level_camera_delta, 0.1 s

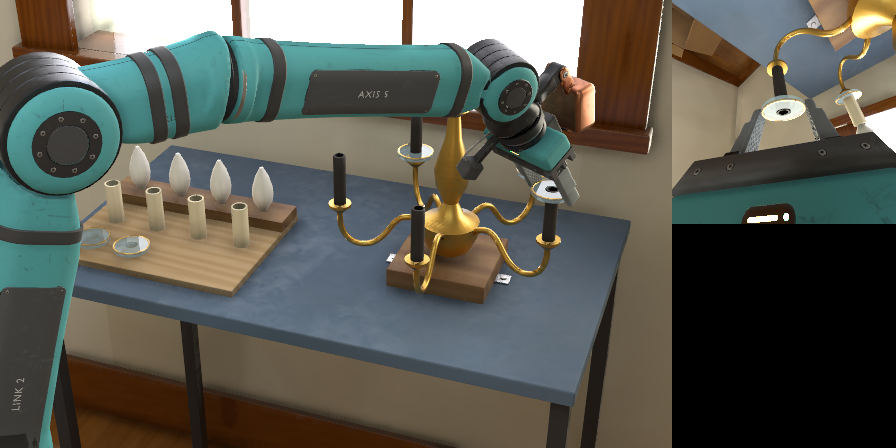R 285 713 1357, 43 84 34, -61 0 79, 57. Base. Camera 912, -1 49 87, 100 1 0

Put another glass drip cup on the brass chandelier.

R500537500500500500494 B500500500
